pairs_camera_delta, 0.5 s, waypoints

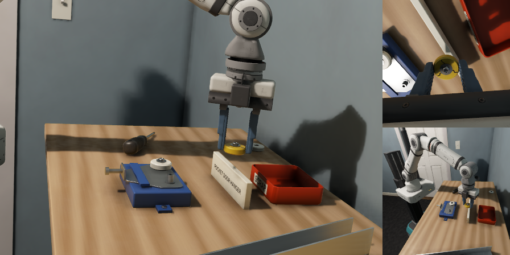R 80 30 941, -10 97 24, 98 14 -14, 39. Base. Camera 344, 10 -97 -24

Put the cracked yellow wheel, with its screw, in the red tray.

position x=+100 y=+2 z=+42 rotation rx=-5.4 ry=+54.5 rz=+13.1 grip=-6 | base forward=+0 left=+0 turn_left=+0.0
